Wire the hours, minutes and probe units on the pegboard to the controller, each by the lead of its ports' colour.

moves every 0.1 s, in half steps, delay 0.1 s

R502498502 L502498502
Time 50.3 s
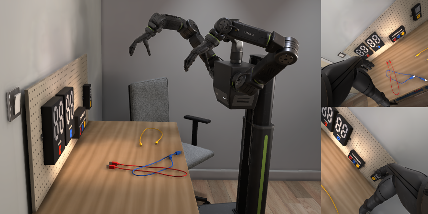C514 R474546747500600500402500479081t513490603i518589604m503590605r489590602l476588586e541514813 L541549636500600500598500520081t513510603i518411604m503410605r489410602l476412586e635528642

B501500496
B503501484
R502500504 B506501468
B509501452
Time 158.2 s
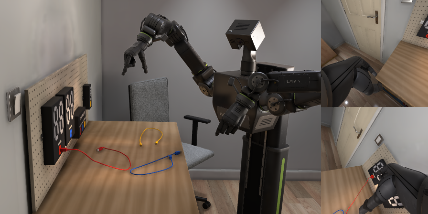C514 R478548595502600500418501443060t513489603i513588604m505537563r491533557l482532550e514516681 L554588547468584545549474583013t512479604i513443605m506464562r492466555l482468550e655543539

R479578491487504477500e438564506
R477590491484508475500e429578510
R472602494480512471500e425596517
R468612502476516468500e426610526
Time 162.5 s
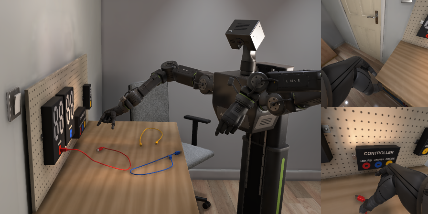C514 R435630684470581449414500551054t513493604i513582606m505537563r491533556l482533550e515569748 L554588548468584545549474583013t512479604i513443605m506464562r492466555l482468550e655543540

R504570502t500512500
R502566500t500512500i500495499
R500552498t500513500i500490500
R500538498t500511500i500488500
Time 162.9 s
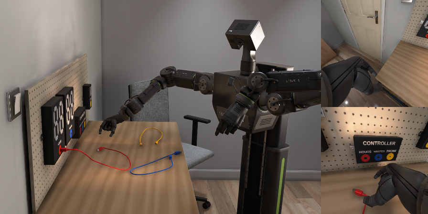C514 R435641685470581450414500551034t513508604i513573605m505537563r491533556l482533550e514578748 L554588548468584545549474583013t512479604i513443605m506464562r492466555l482468550e655543540

R500524498t500509500i500488500
R502514498t500503499i500495499m500500499
R502506498t501518495i502481495m500500498r500501498l501500498
Rt500501500i500497500m500499500r500501500l501500500
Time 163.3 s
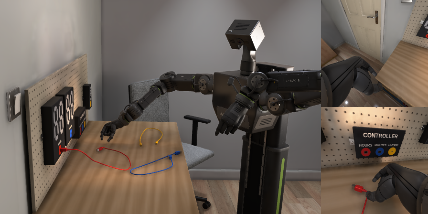C514 R435647684470581450414500551016t513519604i513560605m505537563r491533556l482533550e514584747 L554588548468584545549474583013t512479604i513443605m506464562r492466555l482468550e655543540

Rt501509498i501490498m500500499r500500499
Rt502519493i503481492m500500498r500500498l500501499
Rt499496501i499505501m500500501r500500501l500500501
Rr500500501
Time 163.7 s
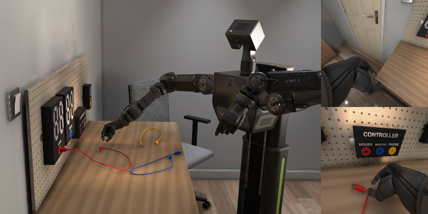C514 R435647684470581450414500551004t513527603i514550604m505536561r491534555l482533550e514584747 L554588548468584545549474583013t512479604i513443605m506464562r492466555l482468550e655543540

Rm500500502l500500501
hold
hold
hold
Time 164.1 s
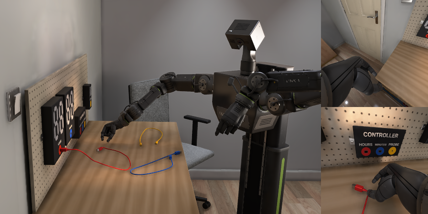C514 R435647684470581450414500551011t512523604i513556605m505536563r492534556l482533550e514584747 L554588548468584545549474583013t512479604i513443605m506464562r492466555l482468550e655543540

R496504494500498500500
R491508485500494502500
R487514477
R486518473498494502500
R486522473
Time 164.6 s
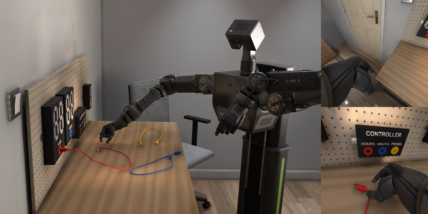C514 R434648682471581449413499549012t512522604i513557605m505536563r492534556l482533550e514588746 L554588548468584545549474583013t512479604i513443605m506464562r492466555l482468550e655543540

R486524473
R489524479
R493522484
R497518490
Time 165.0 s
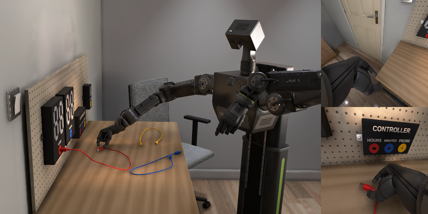C514 R431653678472581448412500548012t512522604i513557605m505536563r492534556l482533550e514597743 L554588548468584545549474583013t512479604i513443605m506464562r492466555l482468550e655543540

R498512494500500500500
R500506498
hold
hold
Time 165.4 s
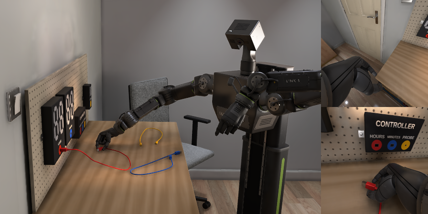C514 R430655676472581448412500547012t512522604i513557605m505536563r492534556l482533550e513601741 L554588548468584545549474583013t512479604i513443605m506464562r492466555l482468550e655543540

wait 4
Rt500505500i500496500
hold
Ri500496500
Rt500504500i500495500
hold
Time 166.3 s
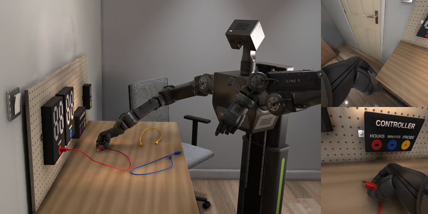C514 R430656676472581448412500547007t513525604i513554605m505536562r492534556l482533550e513601741 L554588548468584545549474583013t512479604i513443605m506464562r492466555l482468550e655543540

Rt500503500i501495500
Rt499500500i501495500
Rt500504499i501496499
Rt500508497i501492497m500500498r500500498l500500498
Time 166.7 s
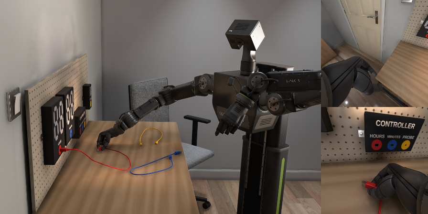C514 R430656676472581448412500547003t513527605i513550606m505536562r492534556l482533550e513601741 L554588548468584545549474583013t512479604i513443605m506464562r492466555l482468550e655543540

Rt501513496i501490496m500500497
R502498500i501490496r500500497l501500498
R502492500t501508498i501494498m500500497l501501498
R502484500t501507498m500500497r500500498
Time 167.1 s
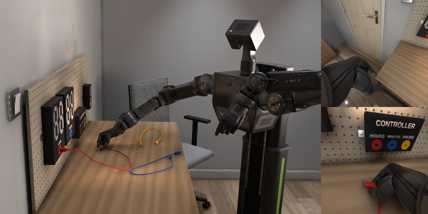C514 R430656676472581448412500547001t513529604i513548605m505537560r492534554l482533548e513601741 L554588548468584545549474583013t512479604i513443605m506464562r492466555l482468550e655543540

R502476500r500500498l500500498
R502468500m500500497r500500498l500500498
R502462500
R502460502m500500497r500501498l500501498
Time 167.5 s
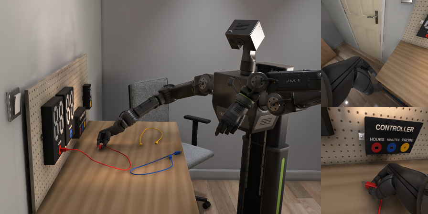C514 R430652676472581448412500547002t513529604i513549605m505537557r492534551l482534546e513599742 L554588548468584545549474583013t512479604i513443605m506464562r492466555l482468550e655543540

R502466500
R502472500
R502480500
Rm500501500r500501499
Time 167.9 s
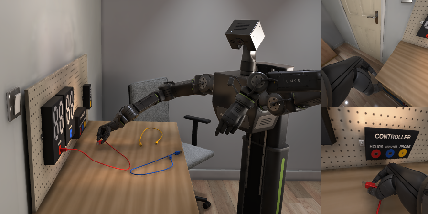C514 R430647676472581448412500548002t513529604i513549605m505537554r492534549l482535544e513595743 L554588548468584545549474583013t512479604i513443605m506464562r492466555l482468550e655543540

hold
hold
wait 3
R500494502496504494500
R500488502493510488500
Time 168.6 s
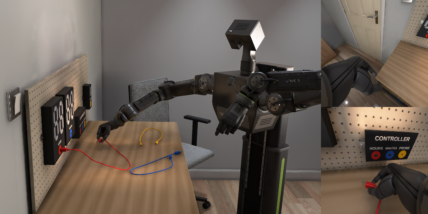C514 R430645676472581448412500547002t513529604i513549605m505538554r492535548l482535544e513594743 L554588548468584545549474583013t512479604i513443605m506464562r492466555l482468550e655543540

R498484504489516477500
R498484504486522471500
R498484506482524469500
R498486506480524469500
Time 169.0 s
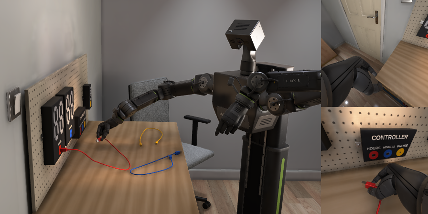C514 R430643677476581446417512554002t513529604i513549605m505538554r492535548l482535544e512594742 L554588548468584545549474583013t512479604i513443605m506464562r492466555l482468550e655543540

R498488508478524469500
R498488508476524470500
R498490508476526472500
R496490508474526472500
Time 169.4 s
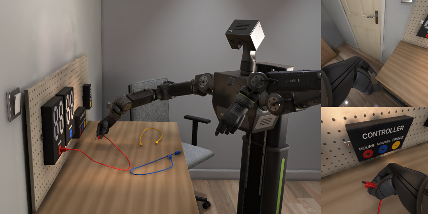C514 R429641677483577439430534563002t513529604i513549605m505538554r492535548l482535544e510595740 L554588548468584545549474583013t512479604i513443605m506464562r492466555l482468550e655543540

R495492510474526474500
R495492510472524474500
R495492510471524476500e498498498
R495492510469526478500
